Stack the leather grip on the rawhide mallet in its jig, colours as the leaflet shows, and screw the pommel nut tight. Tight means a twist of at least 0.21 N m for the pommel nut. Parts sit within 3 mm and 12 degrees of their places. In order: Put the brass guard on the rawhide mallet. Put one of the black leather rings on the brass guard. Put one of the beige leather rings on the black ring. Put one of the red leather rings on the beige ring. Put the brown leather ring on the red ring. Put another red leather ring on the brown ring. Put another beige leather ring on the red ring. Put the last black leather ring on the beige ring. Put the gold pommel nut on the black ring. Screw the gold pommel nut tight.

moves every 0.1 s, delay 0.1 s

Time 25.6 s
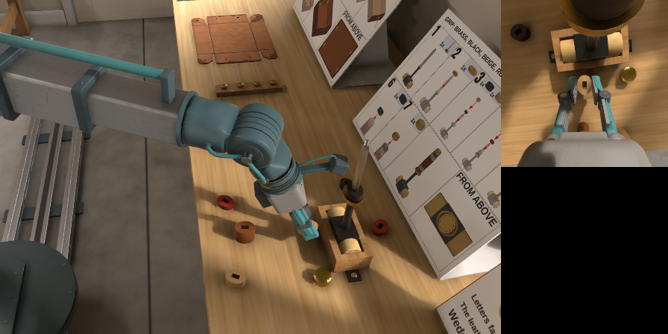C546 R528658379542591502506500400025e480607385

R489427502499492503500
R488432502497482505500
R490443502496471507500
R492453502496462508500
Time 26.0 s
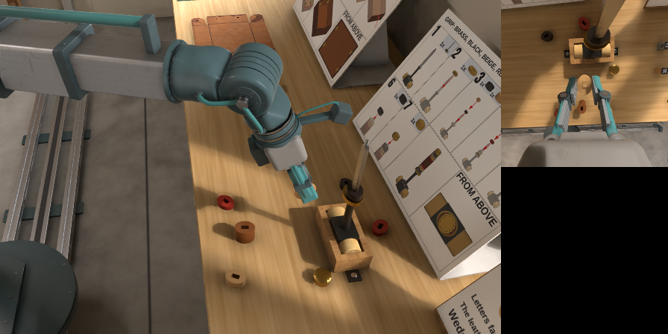C546 R524634380539592505518498402025e478586384

R494459501497458508500
R496461501498456507500
R499462501500456505500
R504462500502455504500
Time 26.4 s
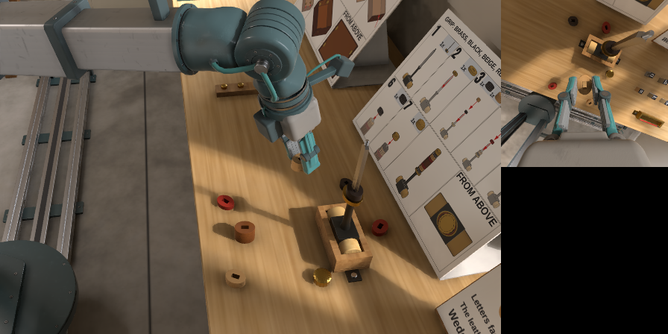C546 R522619380525595517563498422025e483571379

R509463500504456503500
R515466498505456501500
R522471497506456500500
R530477496508457498500
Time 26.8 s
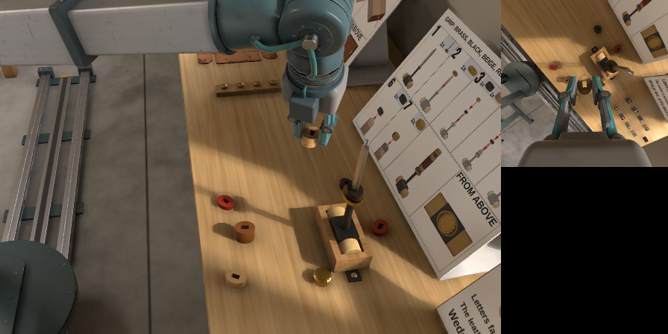C546 R525606380509595531594502465025e495560372

R539484495510459497500
R542491494509467497500
R540497494506479498500
R530500496
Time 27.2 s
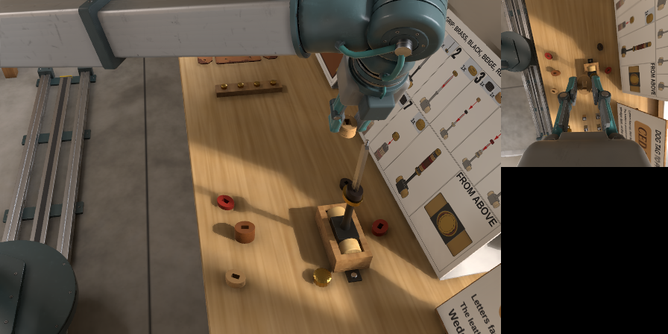C546 R536601379497591540600501506025e515555364

hold
hold
R501500500500500500500
R500500500
